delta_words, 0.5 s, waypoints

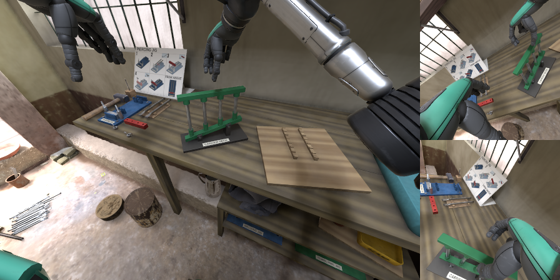R -1 143 471, -20 98 -4, -24 -1 97, 55, tips 15 12 124, 24 81 125, 6 82 125, -10 40 65, -21 40 59. L -230 78 330, 0 100 0, -20 0 -98, 96, tips 15 12 123, 21 -106 124, 4 -106 125, -13 -107 122, -28 -104 102. Base. Camera 1259, -2 66 75, 100 4 0

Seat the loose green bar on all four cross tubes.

R up 59 tipaway 0 close 1t500501500i500500500m500500500r500500500l500499501 L right 0 B500500500
